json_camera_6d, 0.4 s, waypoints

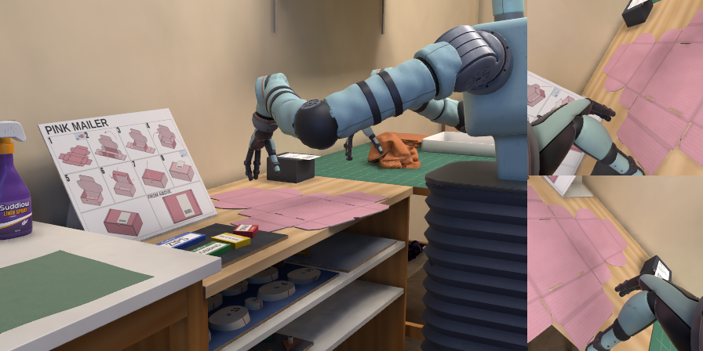R 278 -60 1954, 22 97 3, -80 16 58, 81, tips 13 -10 104, 18 88 105, 3 89 106. L 4 -5 1674, 16 99 -2, 57 -11 -81, 81, tips 12 10 103, 18 -88 105, 3 -89 105. Base. Camera 1196, 0 -98 -19
{"right": {"position": [0.278, -0.060, 1.954], "rotation": [-0.557, 0.154, -0.816, -0.801, 0.160, 0.577], "gripper": 0.081, "thumb": [0.013, -0.010, 0.104], "index": [0.018, 0.088, 0.105], "middle": [0.003, 0.089, 0.106]}, "left": {"position": [0.004, -0.005, 1.674], "rotation": [0.805, -0.113, 0.582, 0.572, -0.111, -0.813], "gripper": 0.081, "thumb": [0.012, 0.010, 0.103], "index": [0.018, -0.088, 0.105], "middle": [0.003, -0.089, 0.105]}, "base": [0.000, 0.000, 0.000]}

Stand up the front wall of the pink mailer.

{"right": {"position": [0.245, 0.022, 1.999], "rotation": [-0.557, 0.155, -0.816, -0.802, 0.157, 0.577], "gripper": 0.081, "thumb": [0.013, -0.010, 0.104], "index": [0.018, 0.088, 0.104], "middle": [0.003, 0.089, 0.106]}, "left": {"position": [-0.027, 0.077, 1.720], "rotation": [0.806, -0.111, 0.582, 0.572, -0.108, -0.813], "gripper": 0.081, "thumb": [0.012, 0.009, 0.103], "index": [0.018, -0.089, 0.105], "middle": [0.003, -0.089, 0.105]}, "base": [0.000, 0.000, 0.000]}
